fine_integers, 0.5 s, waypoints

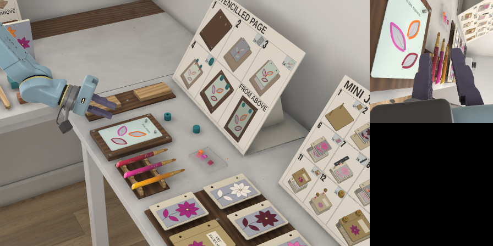R 554 103 79, 75 -55 -38, 29 -24 93, 22. Camera 87 -1064 935, 42 70 -58, 86 -50 2
55429,10257,7877,18045,8882,6273,2187

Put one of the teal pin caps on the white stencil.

64548,6724,10071,23682,8927,4041,2887
